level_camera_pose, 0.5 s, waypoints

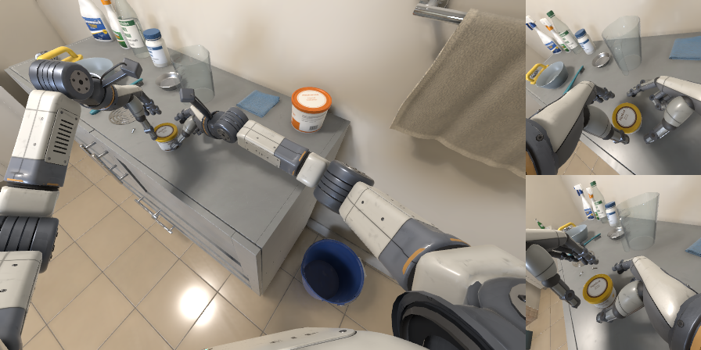R -240 421 449, -80 59 -6, -7 1 100, 94, tips 15 -7 124, 23 101 125, 6 103 125, -10 40 66, -21 39 60. L -291 382 444, 23 97 4, 21 -1 -98, 85, tips 15 1 126, 21 -97 127, 4 -101 126, -12 -102 122, -28 -101 104. Camera 466, 0 82 58, 100 0 0
R440605362420559494493501600094t500500500i500500500m500500500r500500500l500500500 L427596361523597504521499402085t500500500i500500500m500500500r500500500l500500500

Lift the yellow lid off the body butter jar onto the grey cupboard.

R433611362420559494493501600093t500499500m500498500l501500500 L430603361514599503522500402094t500510497i500494498
